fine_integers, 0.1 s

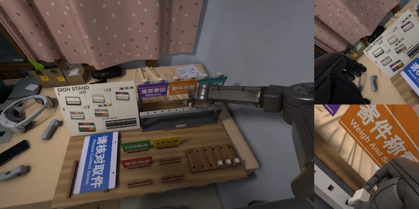R 601 -265 227, 0 -10 -100, 100 0 0, 6, tips 13 27 104, 13 55 105, 5 38 53, -9 35 47, -18 35 43. L 266 385 582, 0 0 -100, -100 0 0, 81, tips 13 10 103, 18 -89 104, 3 -90 105, -11 -90 102, -24 -88 86. Base. Head -8 50. Camera 129 -10 820, 64 -9 -77, -14 -99 0
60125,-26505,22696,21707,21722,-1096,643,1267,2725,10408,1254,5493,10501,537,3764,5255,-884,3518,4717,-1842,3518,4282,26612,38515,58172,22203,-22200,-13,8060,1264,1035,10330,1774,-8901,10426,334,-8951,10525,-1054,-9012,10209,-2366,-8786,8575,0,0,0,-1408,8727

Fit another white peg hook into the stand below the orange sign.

60019,-26543,22330,21711,21716,-1088,0,1358,3881,10036,1477,4314,10121,537,3767,5248,-901,3535,4703,-1809,3519,4272,26586,38512,58177,22197,-22193,0,8060,1264,1035,10330,1774,-8901,10426,334,-8951,10525,-1055,-9012,10209,-2366,-8786,8575,3,-1,-1,-1404,8728
